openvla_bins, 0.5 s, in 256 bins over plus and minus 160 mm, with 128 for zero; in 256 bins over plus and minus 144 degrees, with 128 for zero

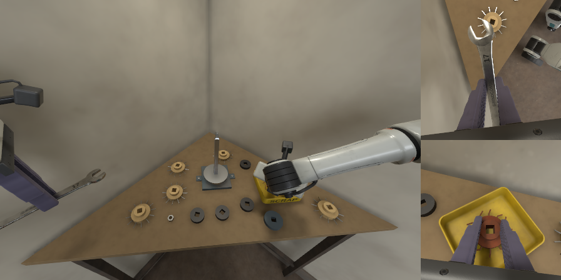R 242 148 558, 35 27 90, 83 36 -43, 32. L -327 117 305, 0 77 64, 71 45 -54, 17. Base. Camera 506, 0 -77 -64

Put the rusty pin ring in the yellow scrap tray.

128 130 129 128 128 128 100 128 128 128 128 128 128 0 128 128 128
